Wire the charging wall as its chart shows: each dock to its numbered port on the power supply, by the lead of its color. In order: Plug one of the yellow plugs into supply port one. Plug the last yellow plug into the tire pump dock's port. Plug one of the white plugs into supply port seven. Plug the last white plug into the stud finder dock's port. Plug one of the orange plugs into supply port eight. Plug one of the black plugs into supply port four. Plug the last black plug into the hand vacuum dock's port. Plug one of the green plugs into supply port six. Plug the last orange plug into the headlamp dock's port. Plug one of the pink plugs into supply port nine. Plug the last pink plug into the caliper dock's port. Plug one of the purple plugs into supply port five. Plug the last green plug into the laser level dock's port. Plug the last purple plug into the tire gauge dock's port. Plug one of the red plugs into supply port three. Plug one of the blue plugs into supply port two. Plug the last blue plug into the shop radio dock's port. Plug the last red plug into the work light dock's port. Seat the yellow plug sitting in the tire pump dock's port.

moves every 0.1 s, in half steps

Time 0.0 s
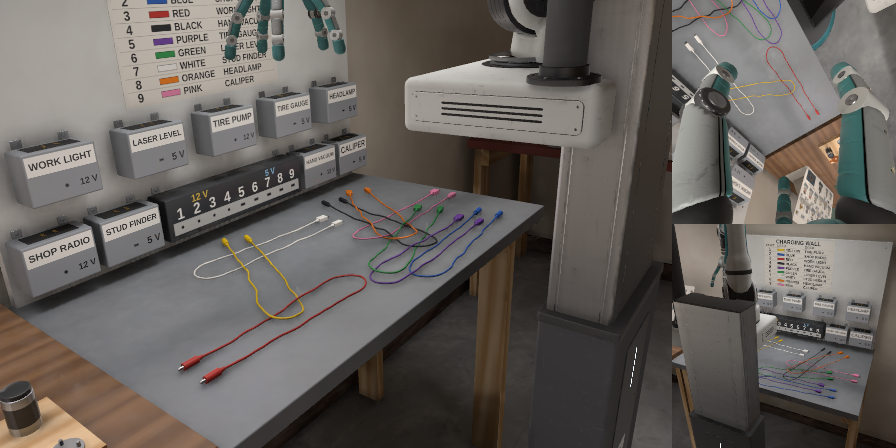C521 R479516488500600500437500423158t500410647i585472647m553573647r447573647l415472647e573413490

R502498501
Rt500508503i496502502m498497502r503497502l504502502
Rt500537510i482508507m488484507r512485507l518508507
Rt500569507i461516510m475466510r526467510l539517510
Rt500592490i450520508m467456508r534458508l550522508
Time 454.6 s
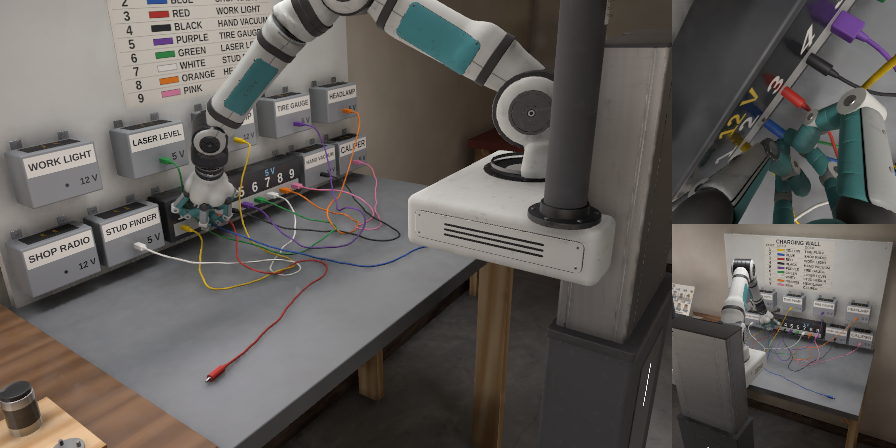C521 R421614556479589540548545425015t500528599i525492608m508500640r493507643l475492609e508493503

hold
R497496503502492501500
R499496504501486503500
R499494504499484502500
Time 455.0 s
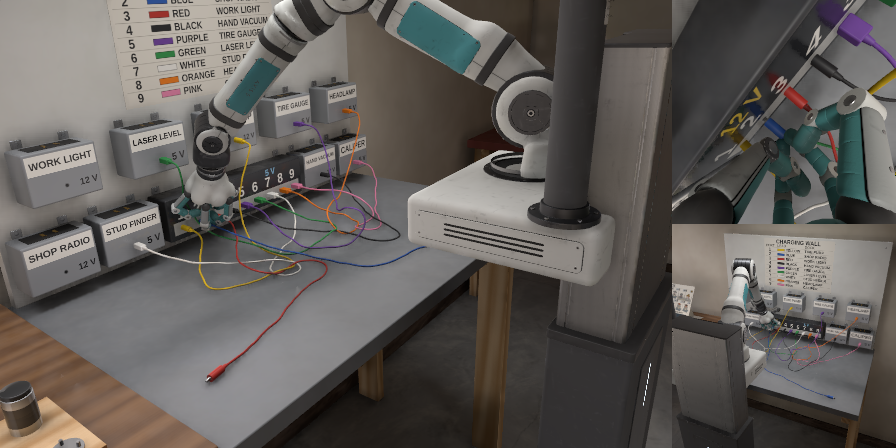C521 R421614556477589539553545428015t500528600i525492608m509501640r493507643l475492609e509493503

R498494506499482502500
R497494503501480503500
R497494503501480503500
R497494503501482503500
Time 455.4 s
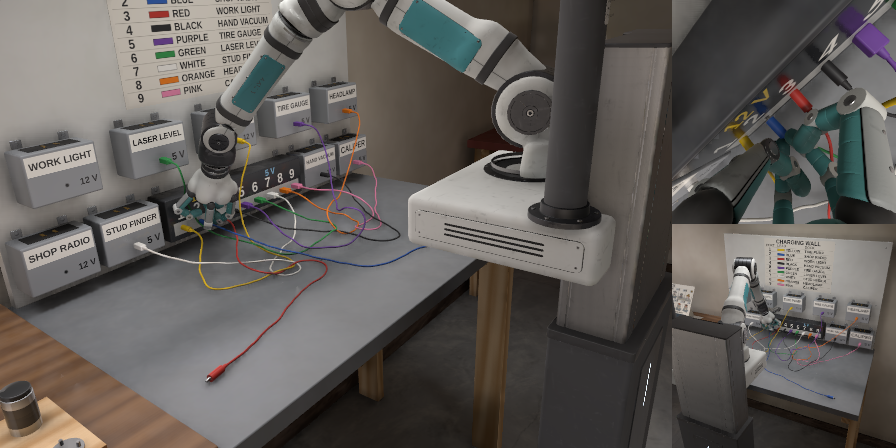C521 R421614556471589536562545436015t500528599i525492608m509502640r493507643l475492609e510491505

R496494505499484502500m489496494
hold
R495496503m489495493r508495495
R496496501501498503500
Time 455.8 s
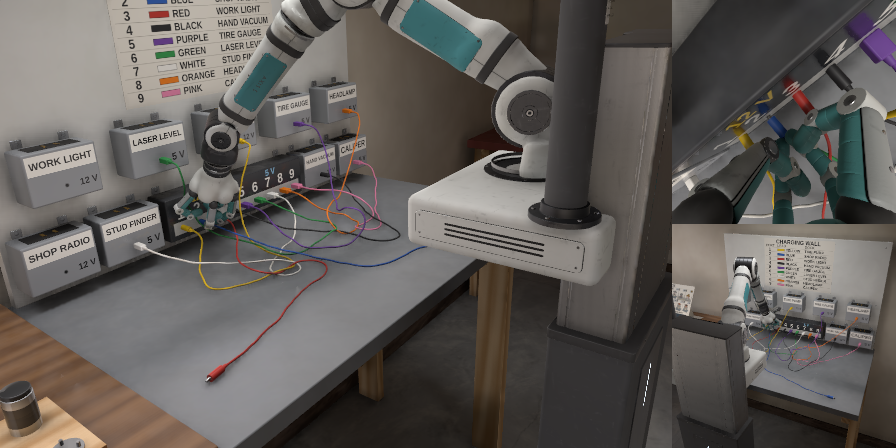C521 R421614556470589534565545439016t500528599i525492608m509502641r493507643l475492609e511491505

hold
hold
R493494502
R491492501
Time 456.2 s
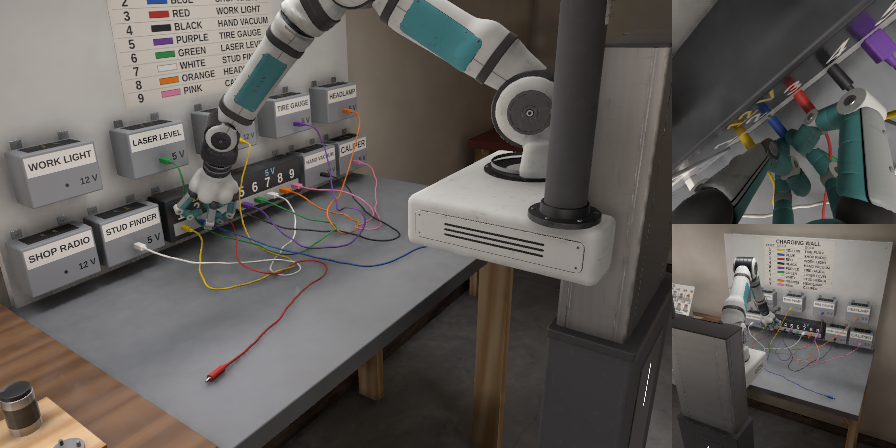C521 R421614556470589534566545440016t500528600i525492608m509503641r493507643l475492609e511491505

R491490503
R490490505
R490492505
R490496505
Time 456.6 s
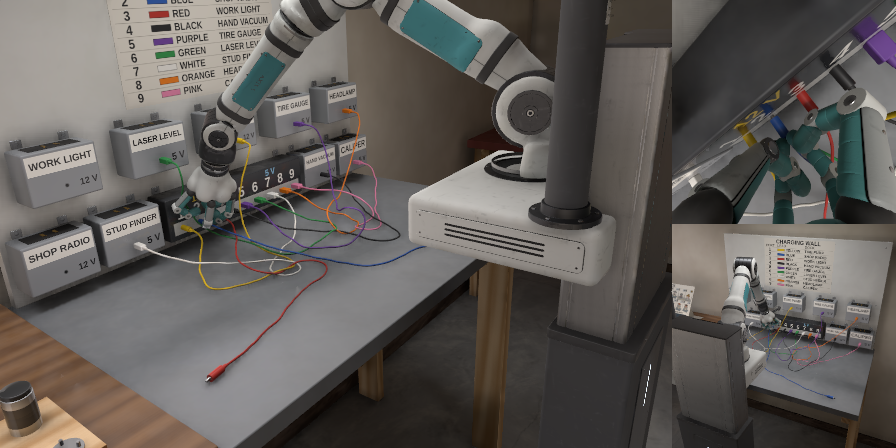C521 R420613556470589534566545440017t500528599i525492608m509505642r493507643l475492609e511491505

R489496507
R491496509
R491494509
R490492511
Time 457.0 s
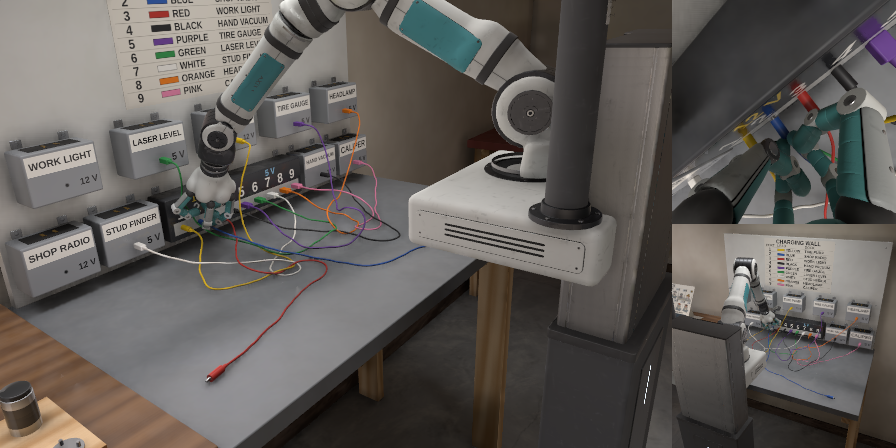C521 R420613556470589533566545440018t500528600i525492608m509507643r493509644l475492609e510492505

R490490511
R492490510r508492494
R495494509
hold
R496498507
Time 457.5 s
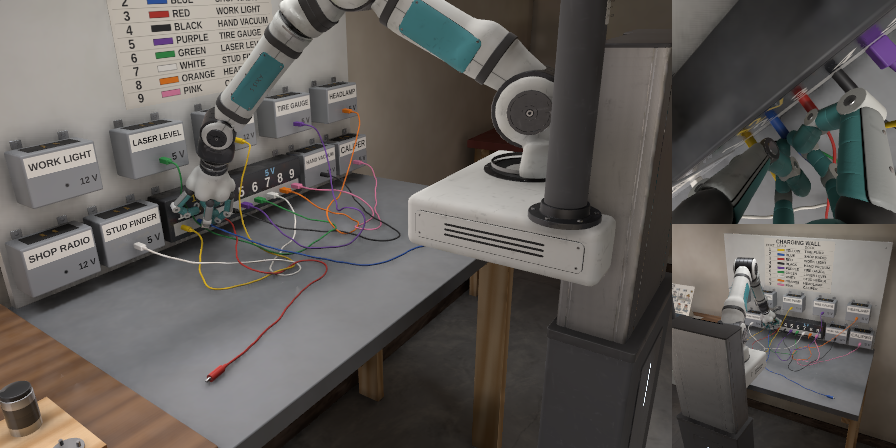C521 R419613557470589533566545440017t500528599i525492608m509507643r492508644l475492609e510492506

R494498506
hold
R492494506
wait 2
Rm503505500r497505500
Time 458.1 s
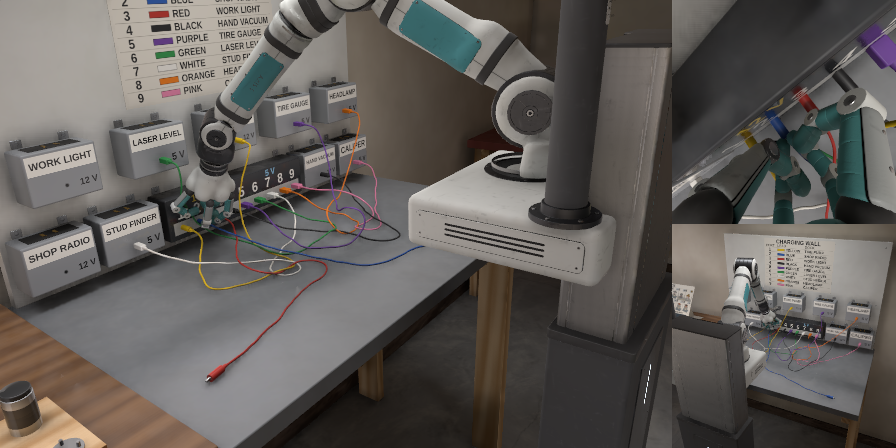C521 R419613557470589533566545440017t500528600i525492608m509506642r492508644l475492609e510492506

hold
Rm503505500r496505500
Rm504505500r495504500
R502498501500500500500m505504500r494503500
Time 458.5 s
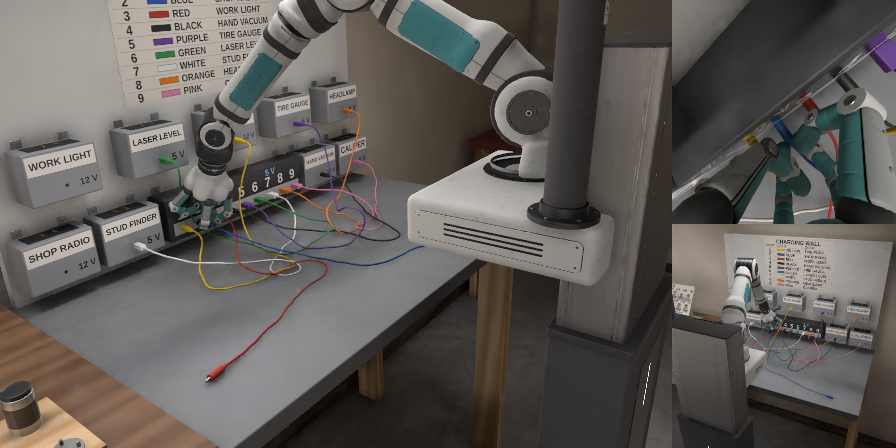C521 R418613558469589534566546440026t500528599i525492608m512512642r489513643l475492609e510492506

Rm505504499r495504499
Rm503504500r497504501
Rm499502503r501502502
Rm495499501r504499501
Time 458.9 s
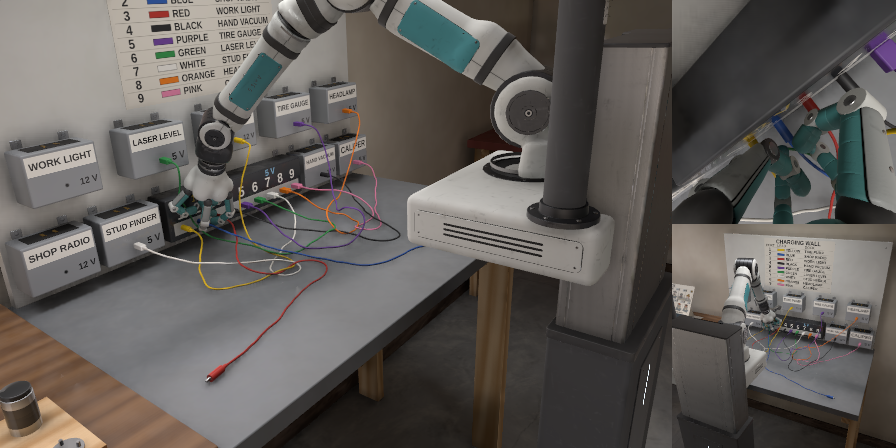C521 R418613558469589534566545440033t500528600i525492608m516516642r485517643l475492609e510492506

Rm494497501r504498501
Rm497498501r502499502
Rm499500502
Rm498499502
Rm497499501r500501501
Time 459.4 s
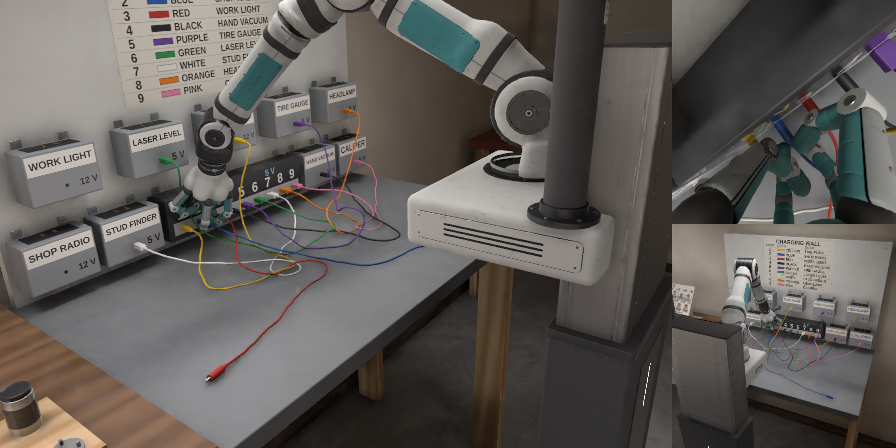C521 R418613558469589534566545440029t500528599i525492608m512515646r488516646l475492609e510492506

R508486494m496500501
R519470487m497502501
R536460474m499503501
R554458459m502501500
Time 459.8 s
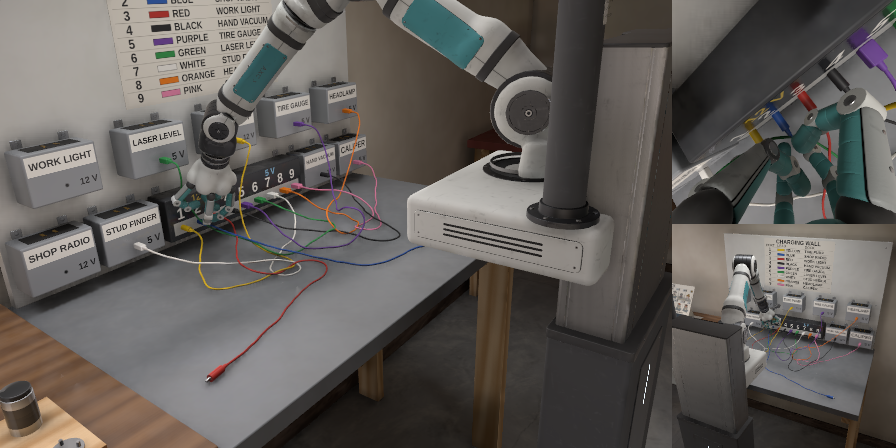C521 R422608555469589534566546440028t500528600i525492608m509516647r488516646l475492609e514486503

R566462446499500497500
R575472441497498495500
R578484437496494492500m501500500
R580492438496492488500m501500500
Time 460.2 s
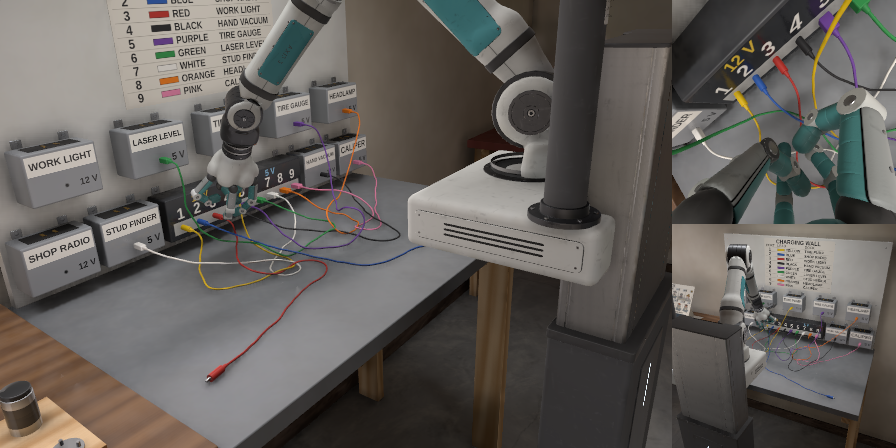C521 R435602543470590533567544441029t500528599i525492608m511517647r488516646l475492609e525474497

R578496437494492485500
R575498439494490485500
R565498450496492488500
R548498463496494492500
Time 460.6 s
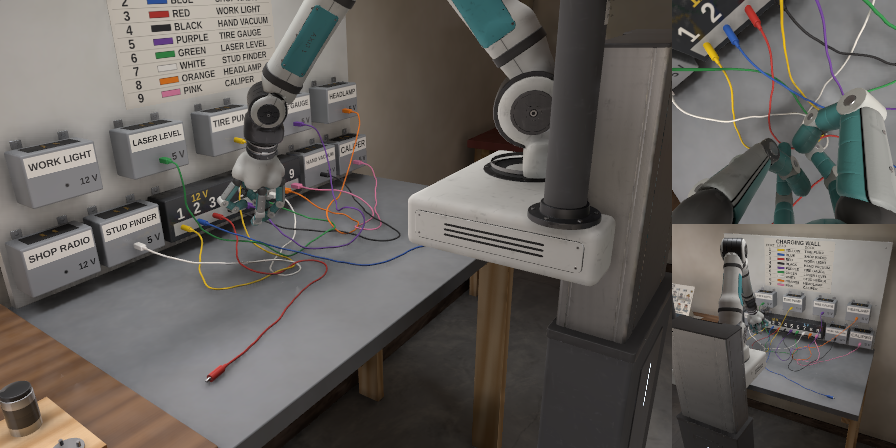C521 R452601530477593528575535444029t500528600i525492608m512517647r488516646l475492609e533467491

R528500478497496495500
R513500492
hold
hold
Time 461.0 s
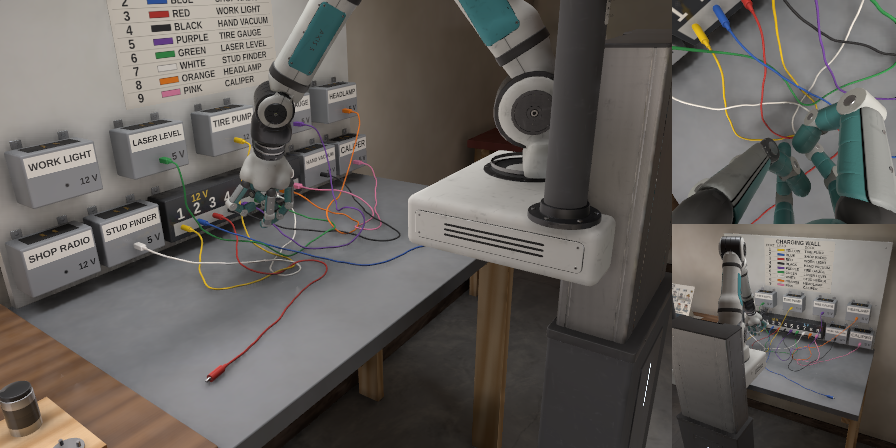C521 R457601526479594526577532446029t500528599i525492608m512517647r488516646l475492609e535466490

B500501500
B500509500
B501523500
B502536500
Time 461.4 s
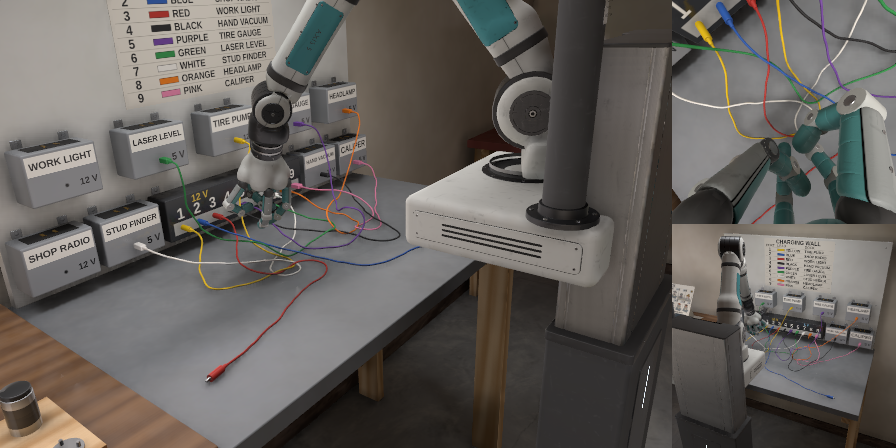C521 R454601523479594526577532445029t500528600i525492608m512517647r488516646l475492609e532466487

B502546500
B502550500
B502548500
B502541500
